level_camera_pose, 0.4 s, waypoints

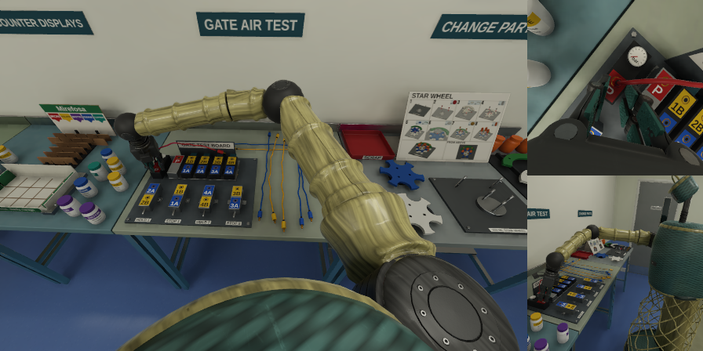R -441 595 631, -10 96 27, 94 0 35, 28. Base. Head -30 46. Camera 673, 0 72 69, 100 0 0
R390649408490596527594500535028 B500500500 E500500

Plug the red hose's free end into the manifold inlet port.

R398625410499600502573499569028 E501500
